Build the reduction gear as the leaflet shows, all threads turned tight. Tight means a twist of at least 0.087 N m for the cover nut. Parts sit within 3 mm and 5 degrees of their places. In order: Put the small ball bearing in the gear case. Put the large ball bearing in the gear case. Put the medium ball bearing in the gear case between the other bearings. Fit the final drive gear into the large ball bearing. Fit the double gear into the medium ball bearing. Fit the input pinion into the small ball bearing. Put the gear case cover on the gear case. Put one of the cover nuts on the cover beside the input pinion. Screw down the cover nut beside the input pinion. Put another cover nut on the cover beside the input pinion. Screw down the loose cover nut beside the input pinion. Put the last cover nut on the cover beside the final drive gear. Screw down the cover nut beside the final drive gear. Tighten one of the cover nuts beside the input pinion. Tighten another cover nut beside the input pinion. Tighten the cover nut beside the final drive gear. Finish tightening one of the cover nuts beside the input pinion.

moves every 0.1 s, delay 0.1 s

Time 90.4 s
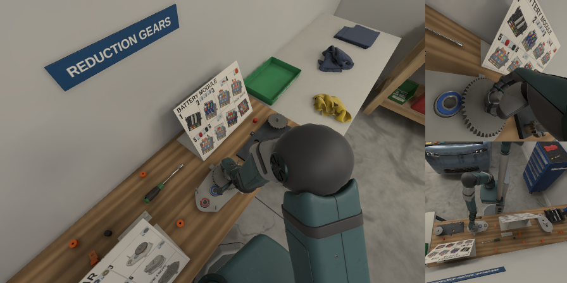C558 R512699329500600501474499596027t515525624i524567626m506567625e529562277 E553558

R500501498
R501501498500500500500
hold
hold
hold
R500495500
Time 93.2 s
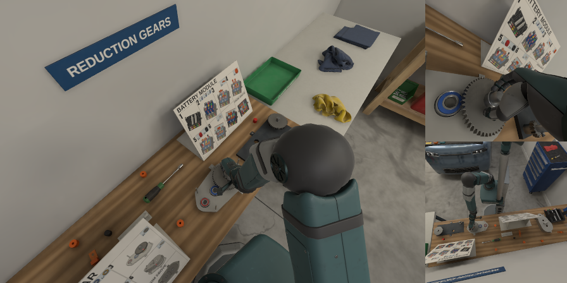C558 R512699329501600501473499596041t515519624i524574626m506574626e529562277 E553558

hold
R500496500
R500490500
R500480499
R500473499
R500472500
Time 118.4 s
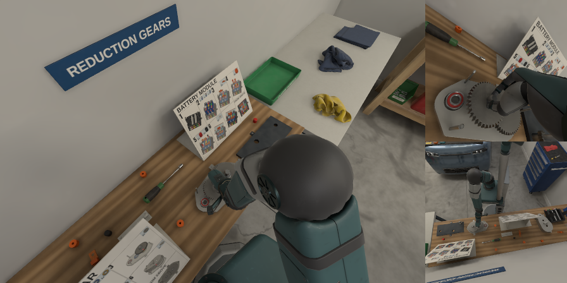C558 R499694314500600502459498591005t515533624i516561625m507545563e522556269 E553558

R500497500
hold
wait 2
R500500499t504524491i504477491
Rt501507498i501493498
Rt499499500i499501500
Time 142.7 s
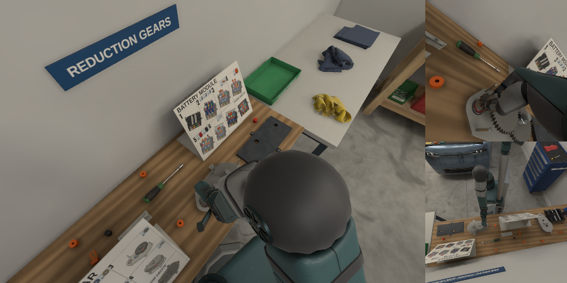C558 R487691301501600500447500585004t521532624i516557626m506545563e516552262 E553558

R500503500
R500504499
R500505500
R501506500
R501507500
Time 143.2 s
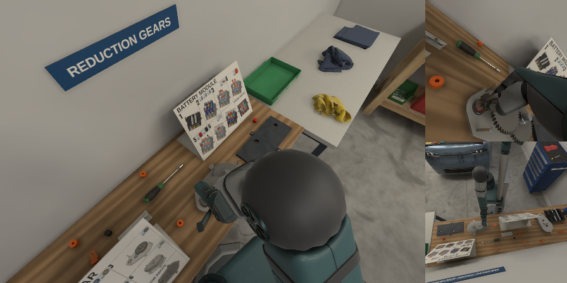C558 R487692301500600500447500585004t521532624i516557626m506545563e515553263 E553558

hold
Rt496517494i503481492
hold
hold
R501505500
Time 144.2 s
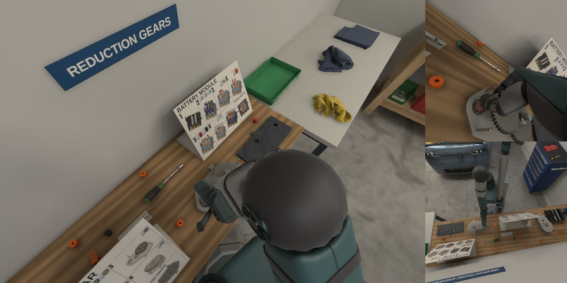C558 R487691301500600500447500585005t520531624i516557626m506545563e516553262 E553558

R500497500
R500496499
R500494499
R500493500t500518494
R500491500
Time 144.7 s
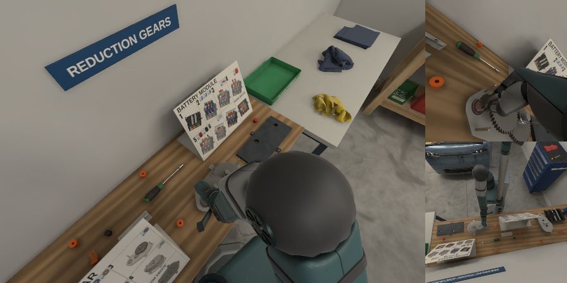C558 R487690301500600500447500585005t518531624i516557626m506545563e516552261 E553558

R500491499
R500493499
hold
Rt501518494i503482493
hold
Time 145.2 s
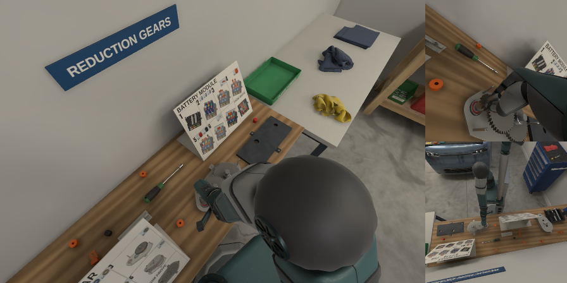C558 R487687301500600500447500585005t518531624i516557626m506545563e518549259 E553558

hold
hold
hold
R500491500
R500482500
R501478500t502518494
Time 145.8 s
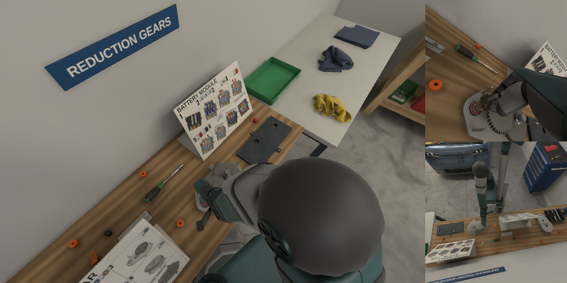C558 R487685301501600500447500585005t518531624i516557626m506545563e519549258 E553558

R501479499
R500487500
hold
R500499500
hold
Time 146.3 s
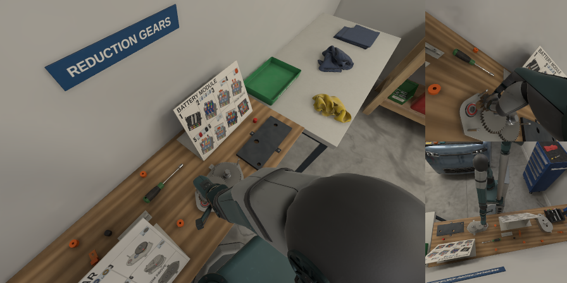C558 R487678301501600500447500585005t520531624i516557626m506545563e523544252 E553558

B499500500
B490500500
B475500500
B460500499
B452500499
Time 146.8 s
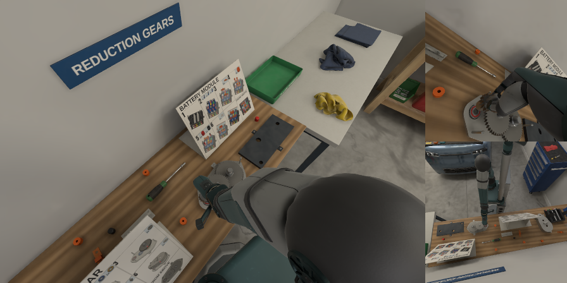C558 R487678301500600500447500585005t520531624i516557626m506545563e523543252 E553558

B452500499
B461500499
B477500500
hold
hold
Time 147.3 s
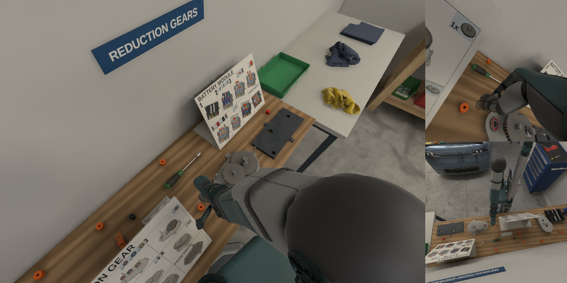C558 R488678301501600500447500585005t520531624i516557626m506545563e524543253 E553558

hold
hold
hold
hold
hold
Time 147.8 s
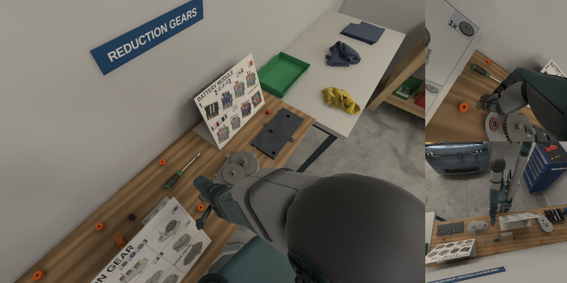C558 R488678301501600500447500585005t520531624i516557626m506545563e523543252 E553558

R507502505501502500500
R515506512502504500500
R525510520502507500500
R531513525503509500500
R533513526503509500500
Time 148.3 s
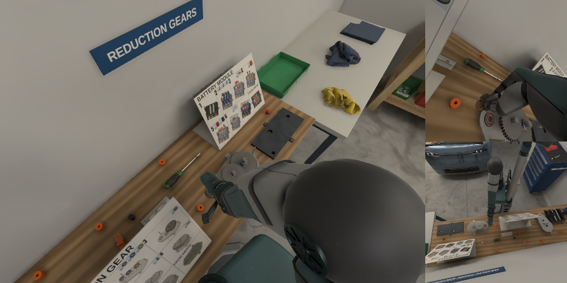C558 R495682307500600502453498588005t520531624i516557626m506545563e524545256 E553558

R531512523503508499500
R525510518503506499500t502518494i503483493
R518506513502504499500
R510502507
R505500502
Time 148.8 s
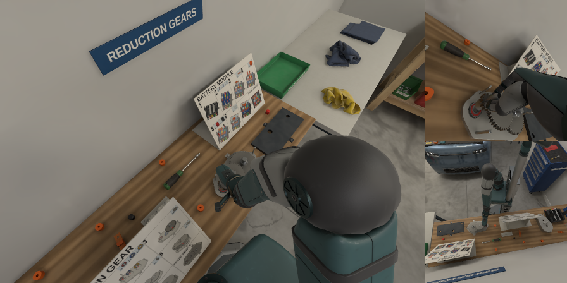C558 R507687317502600506463495593005t522531624i516557626m506545563e528551265 E553558

hold
hold
hold
R500499500
hold
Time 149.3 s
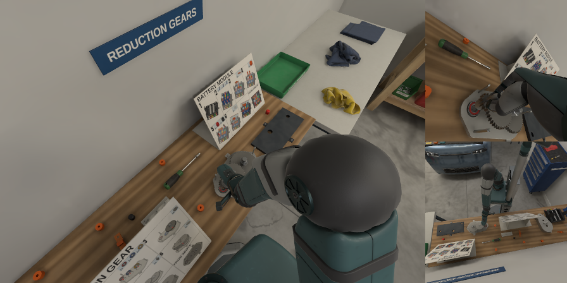C558 R507687317502600506463495593004t522531624i516557626m506545563e528551266 E553558

hold
Rt498518494i503483493
hold
hold
R500500500500499499500
R499501500500498498500
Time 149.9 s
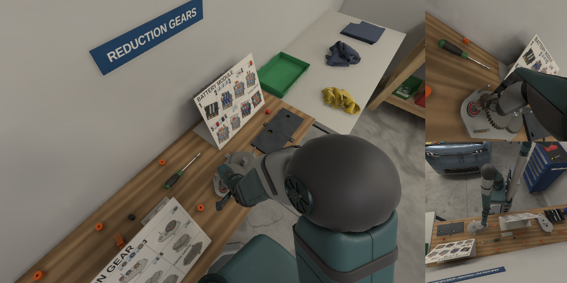C558 R507687317502600506463495593004t521531624i516557626m506545563e528551266 E553558

R499502500500497498500
R499503501
R499504501500498499500
R500504500
R500503500
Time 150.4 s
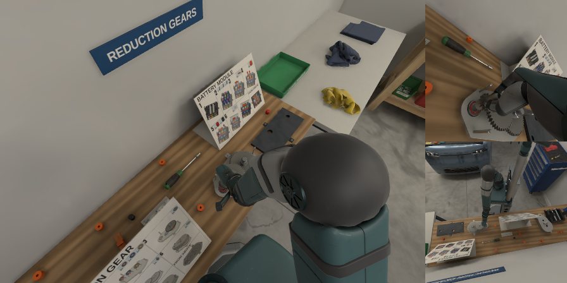C558 R507689317505600506459496591004t521531624i516557626m506545563e527552267 E553558

hold
R500500500
R500500499
R501501499
hold
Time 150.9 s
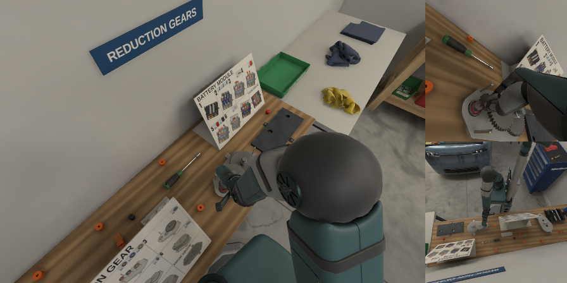C558 R507690317505600507459496591004t521531624i516557626m506545563e527553268 E553558

R501500499
R501499499
R501499499
hold
hold
hold
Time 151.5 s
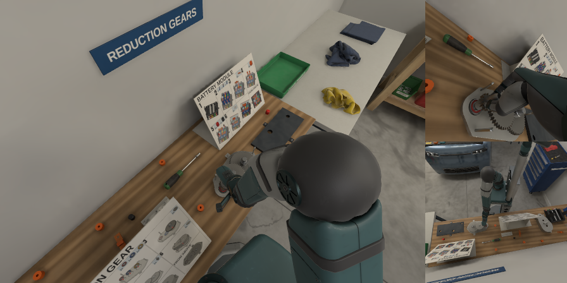C558 R507691317505600507459496591004t521531624i516557626m506545563e527554269 E553558

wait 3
R500498500
R499498500
R499498501
R499499501
hold
R500501500
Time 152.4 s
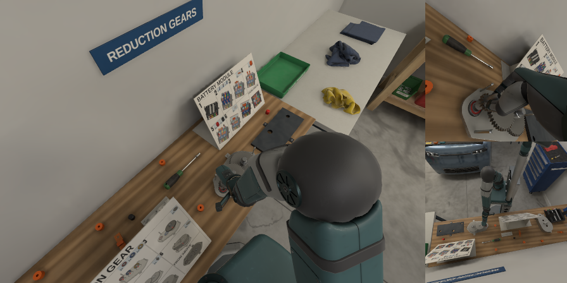C558 R507691317505600507459496591004t521531624i516557626m506545563e527554269 E553558

R500501499
R501501499
R501501499
R502501499
R501501499
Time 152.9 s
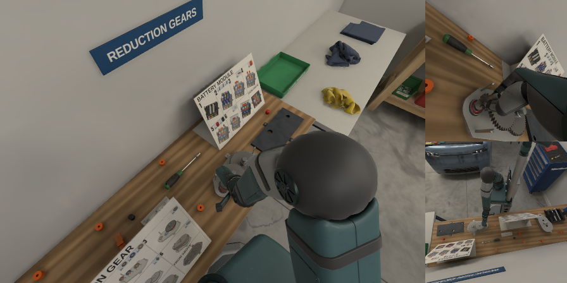C558 R507692317505600507459496591004t521531624i516557626m506545563e527554269 E553558

R501501499500500500500
R500501499
R500501500
R500501500
R500501500
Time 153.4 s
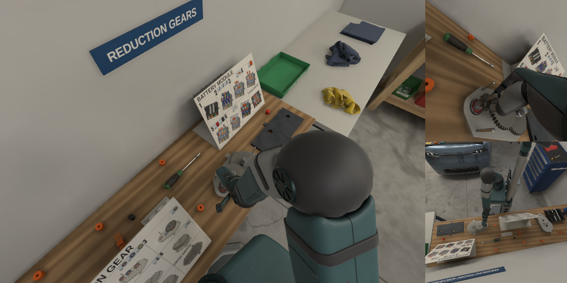C558 R507693317505600507459496591004t521531624i516557626m506545563e526555270 E553558

Rt497518494i503482493
hold
hold
hold
hold
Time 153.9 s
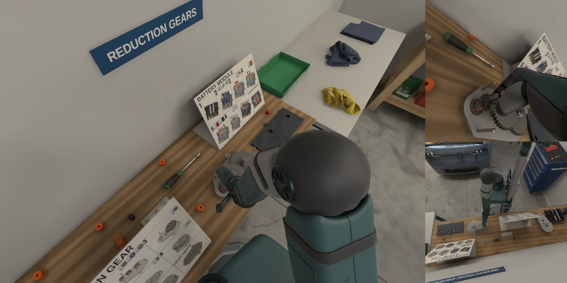C558 R507693317505600507459496591005t520532624i516557626m506545563e526555270 E553558

R500500500
R501501500
R501502500
R500502499
hold
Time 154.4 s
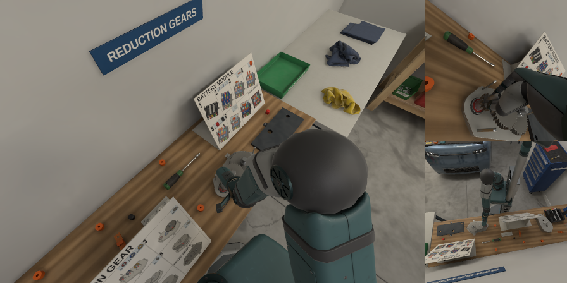C558 R508694317505600507459496591005t519532624i516557626m506545563e526556271 E553558

hold
Rt500518494
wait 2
R500500500t500509498i502490497
Rt499500500i500499500
Rt500498500i500502500
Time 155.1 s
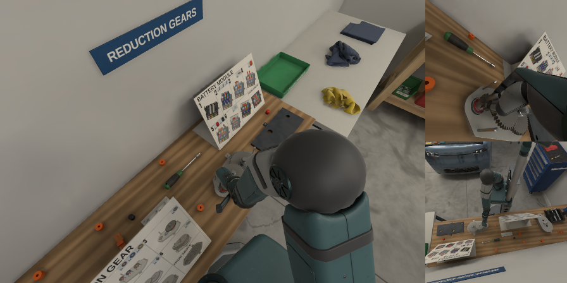C558 R507694317505600507459496591005t520531624i516557626m506545563e526556271 E553558

Rt500496500i499504500
Ri499504500
hold
Rt499500500i500505500m500500502
Rt498502500i500503499m500497504
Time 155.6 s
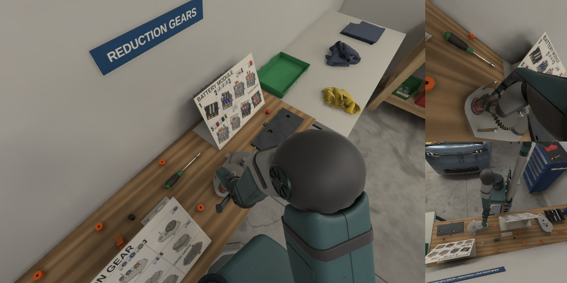C558 R507694317505600507459496591012t519527624i515562626m506545563e526556271 E553558

Rt497502500m500499507
Rt497502500m500500504
Rm500500503
Rm500500502
Rt499501500m500500502
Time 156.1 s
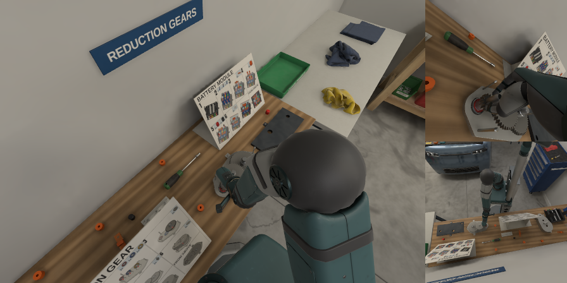C558 R507694317505600507459496591011t516529625i515565625m506543569e526556271 E553558

Rm500500502
Rm500500502
Rt499501499m500500502
hold
Rm500501501
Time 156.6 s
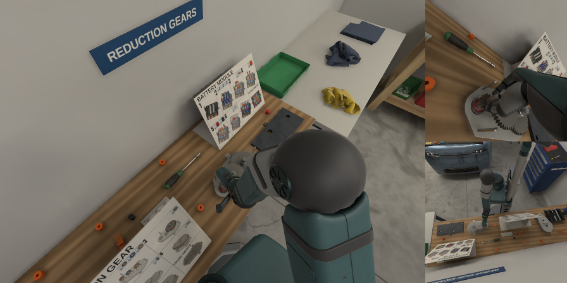C558 R507694317505600507459496591011t515529624i515565625m506543572e526556271 E553558

Rt499501500
hold
R500495500
R500489500t500502500
R501484500
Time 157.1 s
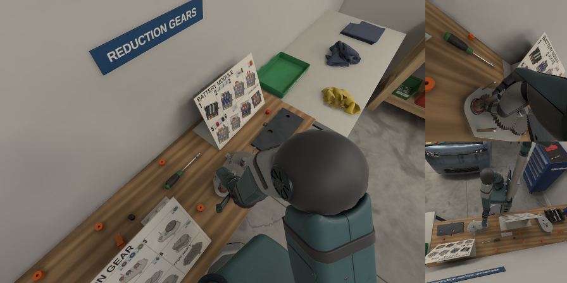C558 R507693317505600507459496591011t515529624i515565625m506543573e526556271 E553558

R501483500
R500481500t501501500
R500478500
R501473502500501500500t501500500
R504469505t500499500m500500501
